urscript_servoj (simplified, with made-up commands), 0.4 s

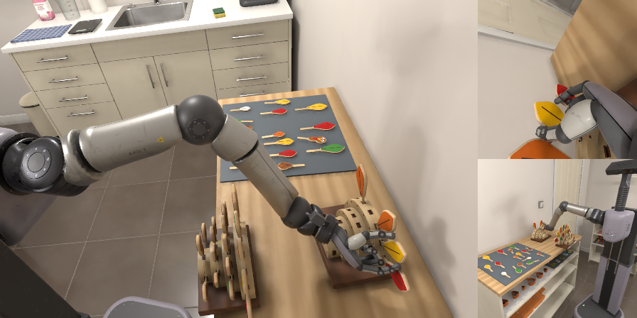R joints 126 62 -46 78 -134 -46 -52, 125 -784 128, 10 -96 24, -63 -25 -73, 31, tips 13 9 104, 13 68 105, 5 38 53, -8 35 48. Torso joints 824. Base. Camera -263 -630 712, 70 24 -67, 23 -97 -11
servoj([2.1943, 1.0811, -0.8005, 1.3582, -2.3325, -0.8054, -0.9081])
rq_move(156)
set_thumb([0.013, 0.009, 0.104])
set_index([0.013, 0.068, 0.105])
set_middle([0.005, 0.038, 0.053])
set_ring([-0.008, 0.035, 0.048])
set_torso([0.824])
set_base([0.000, 0.000, 0.0000])

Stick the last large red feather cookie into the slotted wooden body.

servoj([2.2194, 1.0589, -0.8512, 1.4012, -2.3521, -0.7989, -0.8633])
rq_move(154)
set_index([0.013, 0.069, 0.105])
set_middle([0.005, 0.036, 0.062])
set_ring([-0.008, 0.034, 0.055])
set_base([0.000, 0.000, -0.0001])
